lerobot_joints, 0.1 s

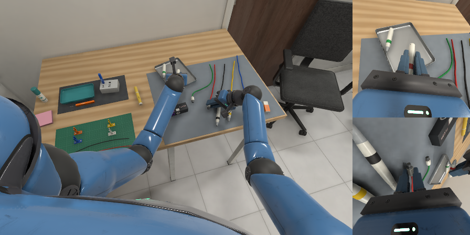R joints -11 33 59 39 -75 6, 652 34 26, 15 65 -75, -6 76 65, 14. L joints -4 20 81 -20 -48 -155, 737 232 76, 80 20 -56, 26 -96 3, 17. Torso joints 703. Camera 96 22 752, 50 17 -85, 32 -95 0
{"right_j1.pos": -11.1, "right_j2.pos": 33.1, "right_j3.pos": 58.7, "right_j4.pos": 38.7, "right_j5.pos": -75.3, "right_j6.pos": 6.4, "right_grip.pos": 15, "left_j1.pos": -3.5, "left_j2.pos": 20.2, "left_j3.pos": 80.9, "left_j4.pos": -19.6, "left_j5.pos": -48.4, "left_j6.pos": -154.6, "left_grip.pos": 18, "t1.pos": 702.6}

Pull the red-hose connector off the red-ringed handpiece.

{"right_j1.pos": -11.1, "right_j2.pos": 33.1, "right_j3.pos": 58.6, "right_j4.pos": 38.8, "right_j5.pos": -75.3, "right_j6.pos": 6.3, "right_grip.pos": 0, "left_j1.pos": -0.3, "left_j2.pos": 26.9, "left_j3.pos": 69.9, "left_j4.pos": -20.9, "left_j5.pos": -44.0, "left_j6.pos": -154.1, "left_grip.pos": 0, "t1.pos": 702.6}
